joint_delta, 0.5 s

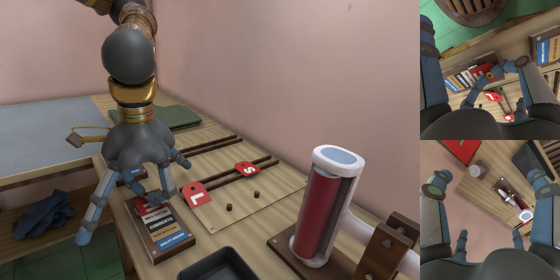R joints 67 90 -81 105 92 -98 -53, 645 -424 317, 0 0 -100, 0 100 0, 195, tips 0 -110 179, 109 0 179, 0 109 179, -109 0 179. L joints 28 73 -116 130 60 -83 45, 386 8 25, 0 1 -100, -45 89 1, 13, tips 0 16 162, 137 0 165, 0 -17 163, -137 0 165. Torso joints 360. Camera 304 -397 365, 44 77 -45, 87 -48 3

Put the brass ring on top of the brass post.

L500500500500500500500503t500502500i500500500m500498500r500500500
